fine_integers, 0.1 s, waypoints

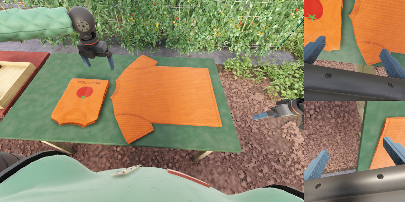R 512 -502 148, 17 25 -95, -36 92 18, 110. L 596 329 294, 0 0 -100, 0 -100 0, 110. Base. Head 8 56. Camera 129 8 742, 55 8 -83, 14 -99 0
51201,-50187,14800,-5026,28702,3258,11000,59632,32887,29353,-31395,-5,26,11000,0,0,0,1404,9760

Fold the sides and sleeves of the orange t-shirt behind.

50933,-48126,13227,-6163,28563,3405,11000,59612,32924,29341,-31401,-4,7,11000,7,-2,0,1294,9697
